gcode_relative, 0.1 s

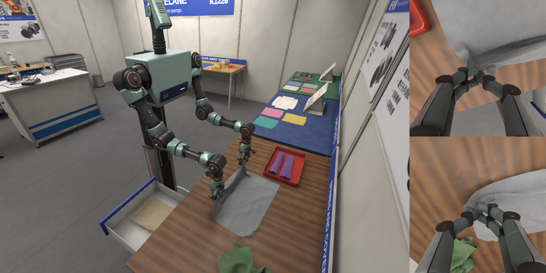R 511 -176 928, 0 1 -100, 24 97 1, 0, tips 0 -6 145, 12 7 146, -12 5 147. L 510 157 929, 0 -7 -100, -34 -94 7, 0, tips 0 6 144, 12 -6 146, -12 -4 145. Base. Camera 821 -724 1716, -47 69 -55, 83 56 -2

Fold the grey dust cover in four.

T1 G91 G1 X-0.4 Y-0.3 Z0.2
